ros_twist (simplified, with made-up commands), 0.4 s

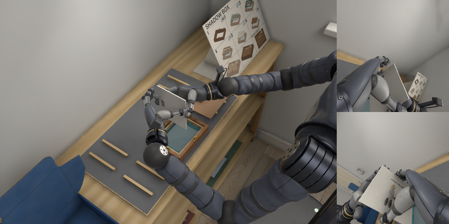R 526 151 984, 4 100 -8, 100 -4 0, 96, tips 15 -17 120, 21 113 120, 4 112 122, -12 114 118, -28 106 101. L 525 163 1037, -4 -100 -8, -100 4 0, 96, tips 15 26 115, 21 -120 115, 5 -120 117, -13 -121 113, -28 -117 93. Camera 93 712 1789, 41 -51 -76, -81 -59 -4

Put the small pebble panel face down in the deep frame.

right_twist: {linear: {x: 0.000, y: 0.000, z: 0.000}, angular: {x: 0.00, y: 0.00, z: 0.00}}
right_gripper: {position: 0.096}
right_thumb: {thumb_x: 0.000, thumb_y: 0.000, thumb_z: 0.000}
right_index: {index_x: 0.000, index_y: 0.000, index_z: 0.000}
right_middle: {middle_x: 0.000, middle_y: 0.000, middle_z: 0.000}
right_ring: {ring_x: 0.000, ring_y: 0.000, ring_z: 0.000}
right_little: {little_x: 0.000, little_y: 0.000, little_z: 0.000}
left_twist: {linear: {x: -0.001, y: -0.042, z: -0.002}, angular: {x: -0.08, y: 0.00, z: 0.00}}
left_gripper: {position: 0.096}
left_thumb: {thumb_x: 0.000, thumb_y: -0.011, thumb_z: 0.005}
left_index: {index_x: 0.000, index_y: 0.005, index_z: 0.004}
left_middle: {middle_x: -0.002, middle_y: 0.007, middle_z: 0.003}
left_ring: {ring_x: 0.000, ring_y: 0.007, ring_z: 0.005}
left_little: {little_x: 0.000, little_y: 0.003, little_z: 0.005}
